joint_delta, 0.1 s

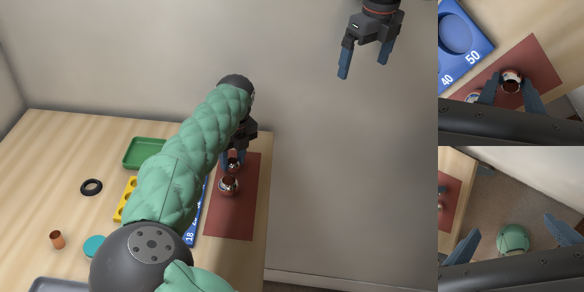R joints 112 36 -95 89 -73 98 -126, 831 -152 273, 0 0 -100, 0 -100 0, 110. L joints 102 28 -110 79 103 -79 50, 924 124 26, 0 0 -100, 3 -100 0, 39. Torso joints 548. Camera 330 502 734, 64 -36 -68, -50 -87 0

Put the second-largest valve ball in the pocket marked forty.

R500500500501499499501500 L514503499502510491497494 T501
